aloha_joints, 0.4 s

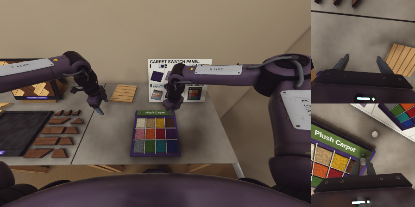R joints 99 25 -113 92 -70 7 -54, 497 -102 891, 0 0 -100, 51 -86 0, 18. L joints 111 52 -121 95 -75 11 42, 502 305 940, 0 0 -100, 100 0 0, 84. Torso joints 734. Base. Head -1 52. Camera 132 0 1438, 62 -1 -79, -1 -100 0
[1.932, 0.905, -2.109, 1.666, -1.300, 0.195, 0.729, 0.77, 1.722, 0.431, -1.974, 1.605, -1.225, 0.120, -0.936, 0.17, 0.734, 0.000, 0.000, 0.000, -0.010, 0.901]

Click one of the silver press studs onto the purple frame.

[1.932, 0.905, -2.109, 1.666, -1.301, 0.195, 0.729, 0.77, 1.721, 0.435, -1.976, 1.605, -1.223, 0.119, -0.940, 0.08, 0.734, 0.000, 0.000, 0.000, -0.008, 0.901]
